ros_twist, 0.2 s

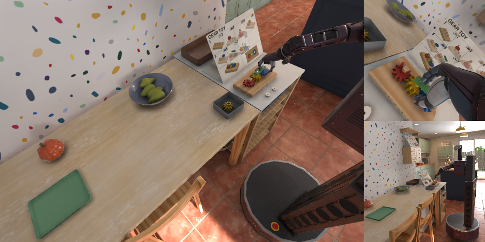R 526 -174 116, 2 0 -100, 95 31 2, 36, tips 12 15 105, 20 64 105, 5 64 105, -9 34 52, -18 33 49. Base. Camera 54 601 809, 54 -24 -81, -54 -83 -11

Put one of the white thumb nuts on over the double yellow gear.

twist: {linear: {x: -0.211, y: 0.085, z: -0.041}, angular: {x: -0.04, y: 0.00, z: 0.45}}
gripper: {position: 0.036}
thumb: {thumb_x: 0.000, thumb_y: 0.000, thumb_z: 0.000}
index: {index_x: 0.000, index_y: 0.000, index_z: 0.000}
middle: {middle_x: 0.000, middle_y: 0.000, middle_z: 0.000}
ring: {ring_x: 0.000, ring_y: -0.001, ring_z: 0.005}
little: {little_x: 0.000, little_y: 0.000, little_z: 0.000}
cmd_vel: {linear: {x: 0.000, y: 0.000}, angular: {z: 0.00}}
